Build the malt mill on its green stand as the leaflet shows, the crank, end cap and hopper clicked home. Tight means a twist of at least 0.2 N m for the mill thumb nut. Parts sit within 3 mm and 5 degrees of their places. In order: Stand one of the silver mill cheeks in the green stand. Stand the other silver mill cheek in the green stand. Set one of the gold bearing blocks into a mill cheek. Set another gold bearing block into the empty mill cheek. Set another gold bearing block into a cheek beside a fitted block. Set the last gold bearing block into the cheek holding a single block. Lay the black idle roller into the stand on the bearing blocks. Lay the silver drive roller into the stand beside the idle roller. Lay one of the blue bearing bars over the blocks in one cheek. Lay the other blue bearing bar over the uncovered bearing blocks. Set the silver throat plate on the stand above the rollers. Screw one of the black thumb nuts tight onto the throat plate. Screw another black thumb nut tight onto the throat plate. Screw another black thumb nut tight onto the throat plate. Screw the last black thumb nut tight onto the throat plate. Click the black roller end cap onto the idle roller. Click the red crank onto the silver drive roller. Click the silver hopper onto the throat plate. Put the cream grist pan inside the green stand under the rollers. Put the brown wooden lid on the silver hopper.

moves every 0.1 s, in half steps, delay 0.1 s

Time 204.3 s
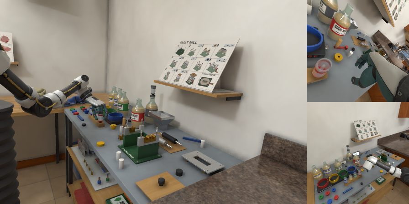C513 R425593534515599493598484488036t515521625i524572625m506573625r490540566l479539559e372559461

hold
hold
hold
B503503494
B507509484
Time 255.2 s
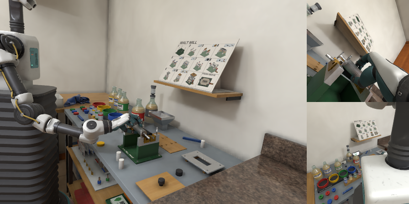C513 R487583476583550523542415532025t519523624i524563626m507563625r489543556l478542551e361571465

R498488504496494496500t500534487m499490496
R498488502494492496500
R498488502494492496500
hold
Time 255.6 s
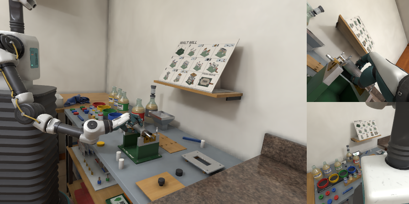C513 R487582476583549525539416537025t518523624i524563626m506563625r489543556l478542551e362570464

R496492502498498498500
R496492502
hold
Rt499534488
hold
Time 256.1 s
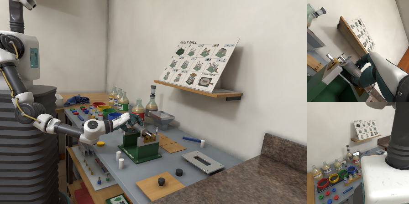C513 R487582476583549526538416538025t518523624i524563626m506563625r489543556l478542551e363570464

hold
R496494502
R496496502500504500500
R494500502500506500500
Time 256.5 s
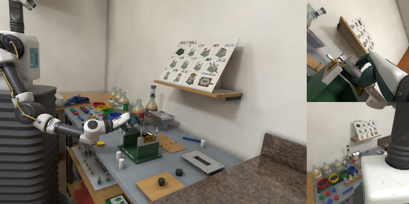C513 R487582476583549526538416538025t516523624i524563626m506563625r489543556l478542551e363570464

R494502502
R496502502
R498502502498500498500
R498502502
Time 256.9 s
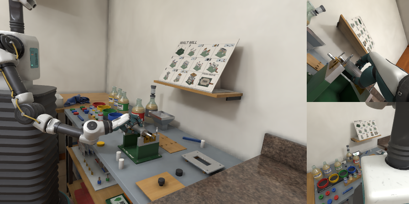C513 R487584476584549524539416537025t516523624i524563626m506563625r489543556l478542551e362570465

R496502502
R496502502
R496504500
R496506500
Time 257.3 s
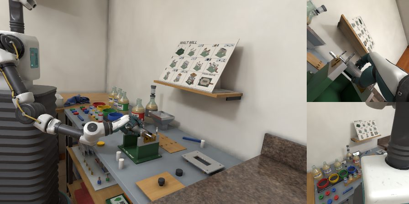C513 R487585476584549523539416537025t515523624i524563626m506564625r489543556l478542551e362570466

R496506500t501535487i497484494
R496506500
R496502502
R496500502
